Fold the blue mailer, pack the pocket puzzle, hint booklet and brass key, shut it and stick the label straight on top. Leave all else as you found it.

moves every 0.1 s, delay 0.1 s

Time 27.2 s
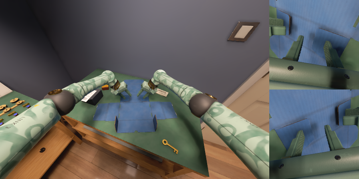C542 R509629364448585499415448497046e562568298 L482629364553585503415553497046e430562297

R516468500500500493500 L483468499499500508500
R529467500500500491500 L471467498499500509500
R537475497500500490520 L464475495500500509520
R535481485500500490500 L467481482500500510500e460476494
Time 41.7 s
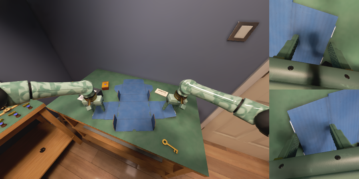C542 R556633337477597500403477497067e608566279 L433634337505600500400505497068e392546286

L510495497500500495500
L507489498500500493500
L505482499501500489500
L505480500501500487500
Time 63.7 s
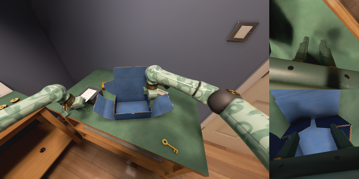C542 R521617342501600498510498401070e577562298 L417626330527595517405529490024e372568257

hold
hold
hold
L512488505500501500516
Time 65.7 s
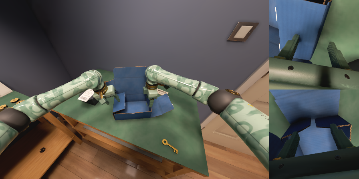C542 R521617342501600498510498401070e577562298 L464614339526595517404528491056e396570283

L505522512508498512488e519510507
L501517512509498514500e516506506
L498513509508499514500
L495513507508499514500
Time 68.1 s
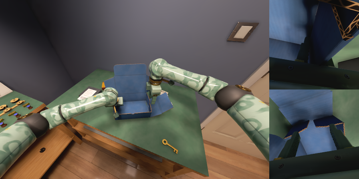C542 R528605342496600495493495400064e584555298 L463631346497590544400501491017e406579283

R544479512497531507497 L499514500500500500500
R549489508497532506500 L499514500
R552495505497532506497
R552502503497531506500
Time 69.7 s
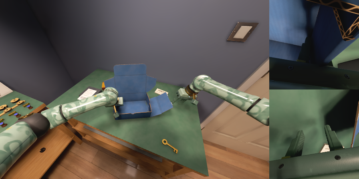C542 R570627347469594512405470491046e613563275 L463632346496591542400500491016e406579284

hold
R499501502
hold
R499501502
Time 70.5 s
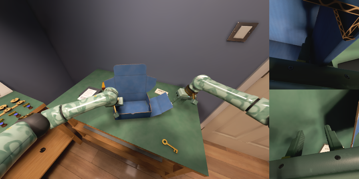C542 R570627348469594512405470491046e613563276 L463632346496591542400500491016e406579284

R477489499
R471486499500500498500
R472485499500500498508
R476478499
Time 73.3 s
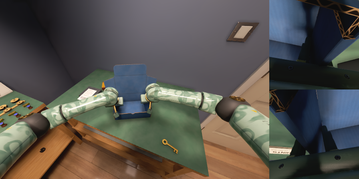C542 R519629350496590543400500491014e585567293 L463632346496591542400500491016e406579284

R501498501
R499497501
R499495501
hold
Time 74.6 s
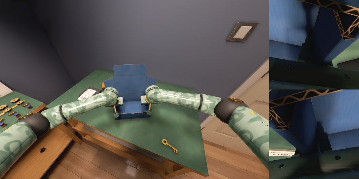C542 R519632351495590543400499490017e584569293 L463632346496591542400500491016e406579284

R503513502
hold
hold
R503512503
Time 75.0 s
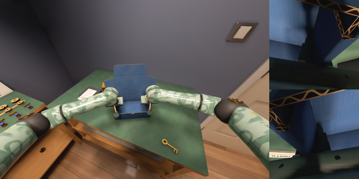C542 R519633350495591542400499490017e584569293 L463632346496591542400500491016e406579284

R503512503502501498497
hold
R502512503502501499492
R503512503502501499492
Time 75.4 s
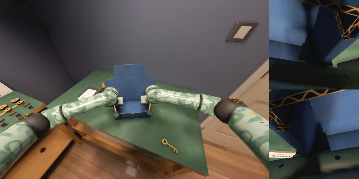C542 R519633350495591542400499491015e584569293 L463632346496591542400500490016e406579284

R502512503
hold
R501512503502500499503
hold
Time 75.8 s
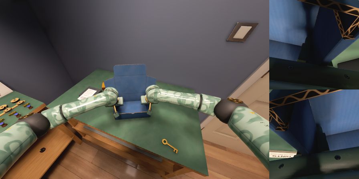C542 R519633350496591542400499491017e584569293 L463632347496591542400500490016e406579284

R501513503
R501514503
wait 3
R502510503502500499514 L500505500502501500514
R502503503 L500498500
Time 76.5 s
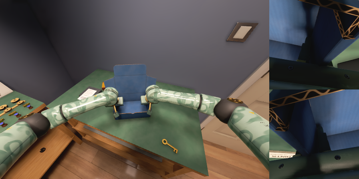C542 R519633350495591541400499491018e584569293 L463632346496591542400500491018e406579284

R501490503 L500486500
R501471503 L499467500502500500500
R501454501500499500500e507474506 L498451500501498500500
R502448499493495500500 L495444497499496499500
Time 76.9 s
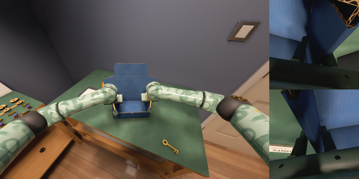C542 R520622350496591542400500490031e586563294 L463620345496590543401500490030e404574285

R509454498487492501500 L487449493497493499500
R523464497483490501500 L471463486496492499500
R537473495483490501510 L457477484496491499540
R545482494483490501500 L448487491495491499540
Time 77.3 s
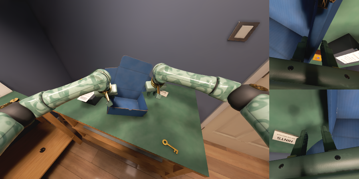C542 R528606349490597521403495478032e592553294 L452604341493592539402501479032e395564284

R548488494483490501500 L447492503495491499540
R550492494483490501500 L449496518495491499526
R543494495485492501500 L453498529496491499500
R524497497491495501500 L456499536496492499500
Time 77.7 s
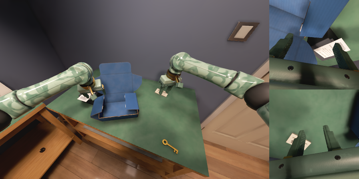C542 R548602347487599498406487467041e598549291 L431602347490594531406501467090e387561279

L459500538496492499500
L459499540497492499500
R501500499 L466499534498493500500
L481499519499496500500
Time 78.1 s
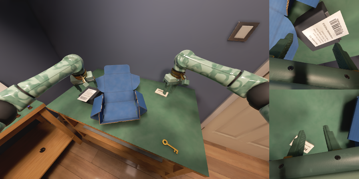C542 R549602347487599495407486466041e599549291 L414602362489596525410501457090e392558284

hold
R500500499
hold
hold
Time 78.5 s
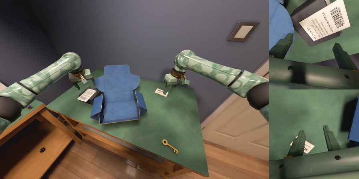C542 R549602347487599494407486466041e599549291 L413602364488596524410500455090e393558284

hold
R501500498 L501500498
hold
hold
hold
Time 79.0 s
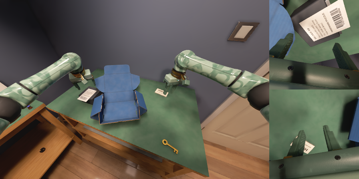C542 R550602346487599494407486466041e599549290 L413602363488596525410500456090e393558284

hold
B500501498
B501502496
B501504494
B501506493
B502507491
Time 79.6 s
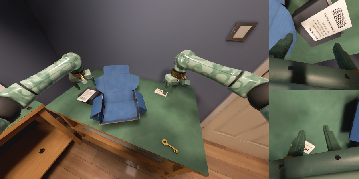C542 R550602346487599494407486466041e599549290 L413602363488596524410500456090e392558284

B502508489
B502509487
B503509486
B503510485
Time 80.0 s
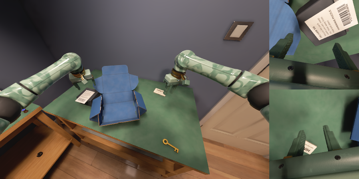C542 R550602346487599494407486466041e599549290 L413602363488596524410500456090e393558285

B503510485
B503510485
B503510485
B502510486
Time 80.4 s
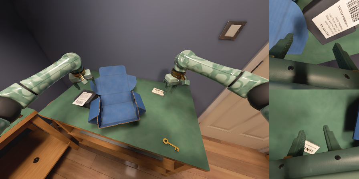C542 R550602346487599494407486466041e599549290 L413602363488596525410500456090e393558285

B502509487
B502508488
B502507490
B502506492
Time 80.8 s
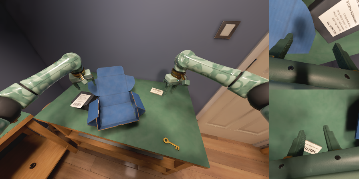C542 R550602346487599494407486466041e599549290 L413602363488596525410500456090e393558285

B501504494
B501503496
hold
B500500499
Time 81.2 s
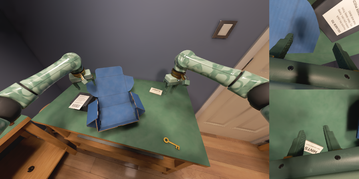C542 R550602346487599495407486466041e599549291 L413602363488596525410500456090e393558284

B500500499
B500501498
B500502497
B501502497
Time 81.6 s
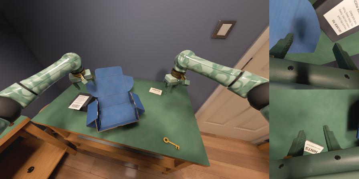C542 R550602346487599494407486466041e599549290 L413602363488596525410500456090e393558284

B501503496
B501503496
B501504495
B501504495
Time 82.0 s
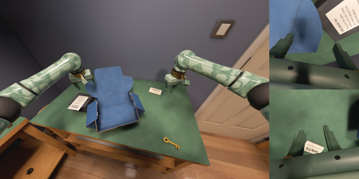C542 R550602346487599494407486466041e599549290 L413602363488596524410500456090e393558284

B501504494
B501504493
B501505493
B501505493
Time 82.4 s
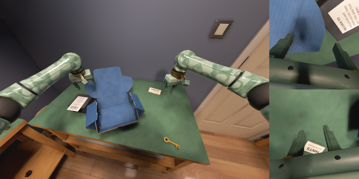C542 R550602346487599494407486466041e599549290 L413602363488596524410500456090e392558284

B501505493
B502505492
B502505492
B502505492
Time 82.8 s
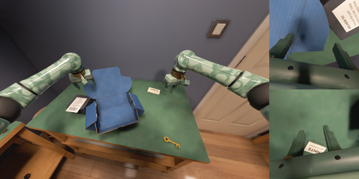C542 R550602346487599495407486466041e599549290 L413602363488596525410500456089e393558285

B501506492
B501506492
B501505492
B501505493
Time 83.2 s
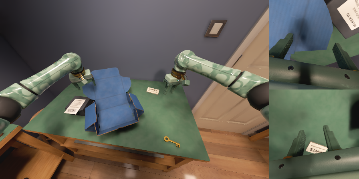C542 R550602346487599495407486466041e599549290 L413602363488596525410500456089e393558285

B501505493
B502505493
B502504494
B501504495
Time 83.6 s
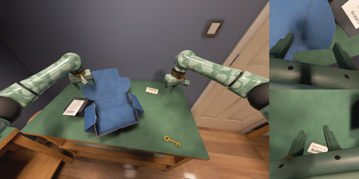C542 R550602346487599495407486466041e599549291 L413602363488596525410500456089e393558285

B501503495
B501503495
B501503496
B500503496
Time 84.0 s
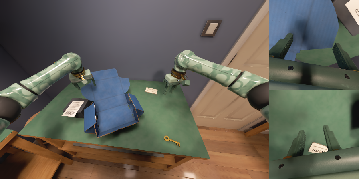C542 R550602346487599494407486466041e599549290 L413602363488596525410500456089e393558284

hold
B500501498
hold
hold
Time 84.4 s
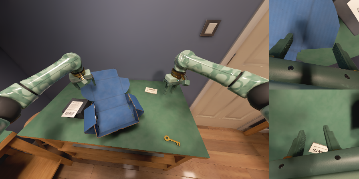C542 R550602346487599495407486466041e599549291 L413602363488596525410500456090e393558284

hold
hold
R485499493500498500500 L492508491500499500500
R473499488501496500500 L484517484500498500500
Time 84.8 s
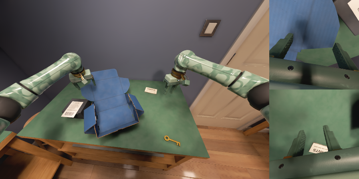C542 R548602346487599494407486465041e598549291 L412603362488596524411500455090e391559283

R477498489 L478521480500497500500
L480519481500497500500
L489512487
R501500500 L497504495500499500500
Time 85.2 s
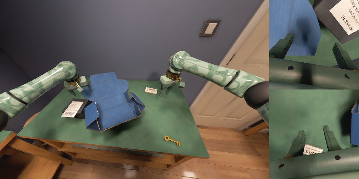C542 R542601343487599495408486462041e597549292 L405610355487596524412500452090e384562276

hold
hold
hold
hold
R500499499500499500500
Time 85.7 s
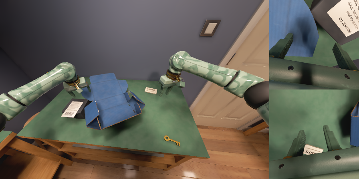C542 R542602343487599495408486463041e597549292 L405610355487596524412500452090e384562276

L499499500
hold
hold
hold
L499493499
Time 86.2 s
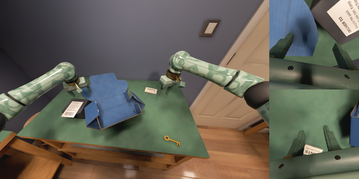C542 R542601343487599495409486462041e597549292 L405610355487596524412500452090e384562276

L498484497500501501461
L495469490500507504500
L493458481499514507500
L498455471498518508500
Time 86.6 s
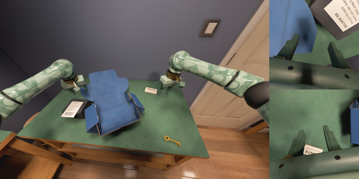C542 R542601343487599495409486462041e597549292 L403601353485596525410497458051e380557274

L506460463498519508500
L513468457498518508500
L518474454498518508500
L523479454497518508500
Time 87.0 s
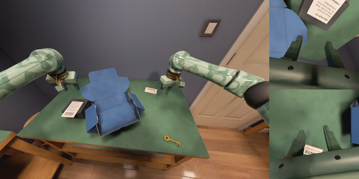C542 R542601343487599495409486462041e597549292 L407586337481594528403485483051e373550267

L527482454497518508500
L532487456497518508500
L535491457497518508500
L539495460497518508500
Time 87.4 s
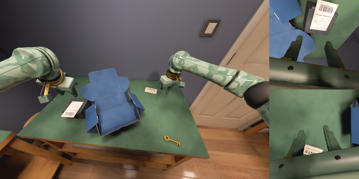C542 R542601343487599495409486462041e597549292 L419579319478593531404474509051e372544266

L542498462497519508500
L544501465498519508500
L545504467498518509500
L546506469498518509500
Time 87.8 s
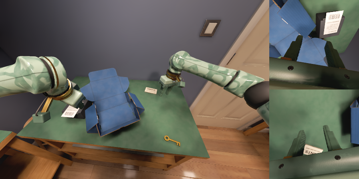C542 R542601343487599495409486462041e597549292 L436579305476591535413464534051e381536277

L547509471497518508500
L548513474497518508500
L547518476497518508500
L545525481498519508500
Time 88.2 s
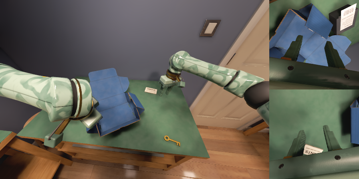C542 R542601343487599495409486462041e597549292 L456583294474589539430455556051e405529293

L543531487498519507500
L541536493498518507500
L537537496498517507500
L523525498499512504500
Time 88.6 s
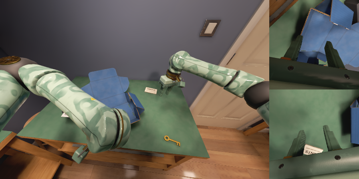C542 R542601343487599495409486462041e597549292 L473596290474587543452450572051e427539300

L509510498
hold
hold
R500500500 L496517507501500501493e494512499
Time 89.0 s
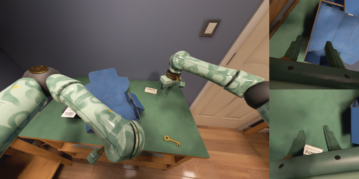C542 R542601343487599495409486462041e597549292 L477601289476586544459449576051e429542300

L492534515502501502500e488526497
L488541520502502502493
L488540520503502502500
L488540521503502502493
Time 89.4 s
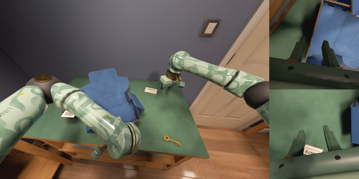C542 R542602343487599495409486462041e597549292 L474614295474585546461447575037e423555298

L489537521503502502500
L492523514502501502494e485527488
L496508505501501501500e494512494
L500500500501501500493
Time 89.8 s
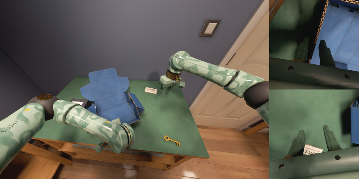C542 R542602343487599495409486462041e597549292 L470626302472582549465443574024e417567293

hold
L500500500500500500493
hold
L500500499500500500497
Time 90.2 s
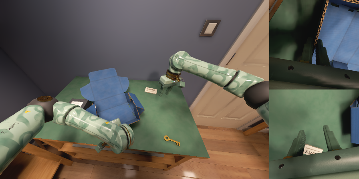C542 R542602343487599495409486462041e597549292 L470626302472582550465443574009e417567293

L500499499
L500499499500500500497
hold
L500500500
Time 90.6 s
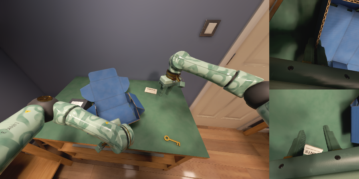C542 R542602343487599495409486462041e597549292 L470626302472582550465443574003e417567293

hold
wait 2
R491495500499492498540 L501498500497501498500
R482492501498483497540 L503497501494503497500
R476490502498479496540 L504498503491506495500
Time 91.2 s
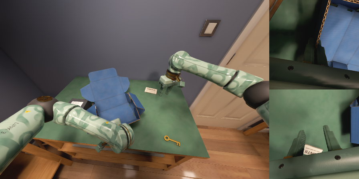C542 R539600343489599493412487455064e592548294 L470626303474584548465445576003e415567292

R477490502498479496513 L505499505489508494500
R478490502498479496500 L507499506487509494500
R479491503498479496500 L508499507486510494500
R479493503498479496500 L509499508485511494500
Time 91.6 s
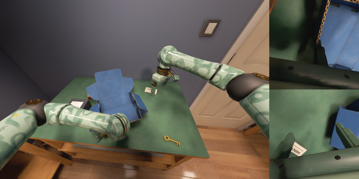C542 R530597344498599487429490430092e580545300 L472626305486592536471462588003e408569289

R479495503498479496500 L509499508484511494500
R478497502498479496500 L509500508484511495500
R479500502498479496500 L509500508486510496500
R479502502498479496500 L509501507487509497500
